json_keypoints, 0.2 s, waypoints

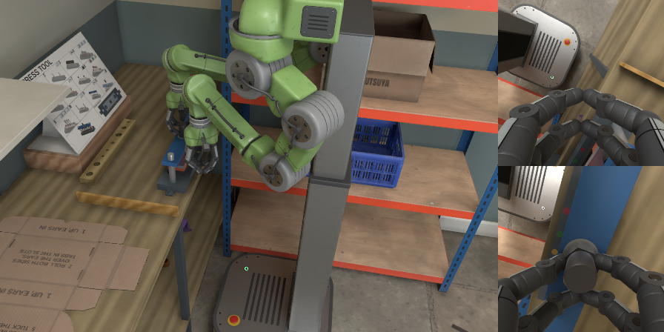R 382 -121 137, 0 0 -100, 94 35 0, 22, tips 19 -19 146, 18 19 146, -18 5 142, -18 -6 142. L 252 97 162, 0 0 -100, 91 41 0, 0, tips 18 8 145, 18 -5 146, -18 -6 146, -18 7 146. Base. Camera -55 1106 985, 13 -78 -62, -98 -19 3
{"right": {"points": [381.1, -121.3, 256.6, 361.9, -128.7, 136.6, 401.2, -113.9, 136.7], "thumb": [18.8, -18.9, 146.2], "index": [18.4, 19.1, 146.4], "middle": [-18.4, 4.8, 141.8], "ring": [-18.4, -5.9, 141.6]}, "left": {"points": [251.9, 97.2, 282.4, 261.2, 101.4, 162.4, 243.0, 93.2, 162.4], "thumb": [18.4, 8.3, 145.3], "index": [18.4, -4.6, 146.3], "middle": [-18.4, -6.1, 145.9], "ring": [-18.4, 6.9, 145.9]}, "base": [0.0, 0.0, 0.000]}

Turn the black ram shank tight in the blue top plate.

{"right": {"points": [372.6, -122.3, 257.2, 359.2, -121.8, 137.1, 386.7, -123.2, 137.2], "thumb": [18.9, 0.3, 138.2], "index": [18.4, -10.0, 133.3], "middle": [-18.4, -8.1, 134.2], "ring": [-18.4, 7.6, 134.7]}, "left": {"points": [251.5, 97.1, 282.4, 260.9, 101.4, 162.5, 242.7, 93.2, 162.4], "thumb": [18.4, 5.5, 144.4], "index": [18.4, -1.4, 144.3], "middle": [-18.4, -2.4, 144.0], "ring": [-18.4, 2.9, 144.5]}, "base": [0.0, 0.3, 0.000]}
